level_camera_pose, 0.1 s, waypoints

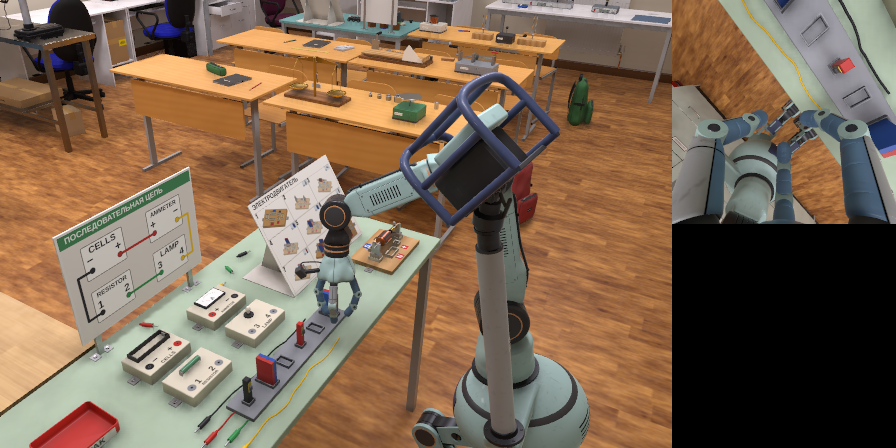R 7 902 1115, 0 97 -25, 16 25 96, 43, tips 0 -29 147, 25 15 146, -25 14 146. Base. Camera 1054, 0 51 86, 100 -1 0
R502725529500597475516525596043t500500500i500500500m500500500 B500500500

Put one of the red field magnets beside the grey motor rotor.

R500727542497598481526519595042m500501500
